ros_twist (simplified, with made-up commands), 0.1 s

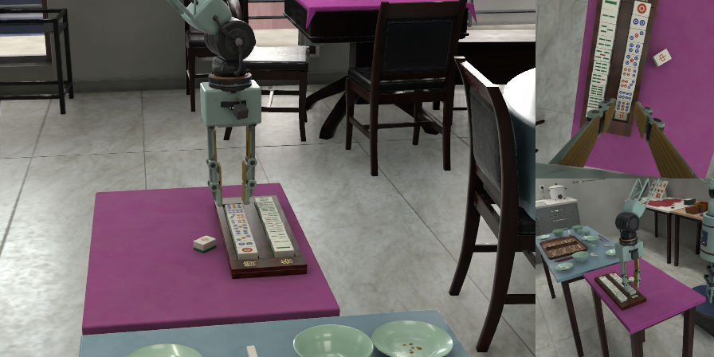R 730 611 67, 0 0 -100, -88 -48 0, 47. Base. Camera 1344 -1052 736, -29 90 -34, 95 30 0

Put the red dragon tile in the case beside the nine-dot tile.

twist: {linear: {x: -0.002, y: -0.192, z: 0.013}, angular: {x: 0.01, y: -0.02, z: 0.86}}
gripper: {position: 0.043}
cmd_vel: {linear: {x: 0.000, y: 0.000}, angular: {z: 0.00}}
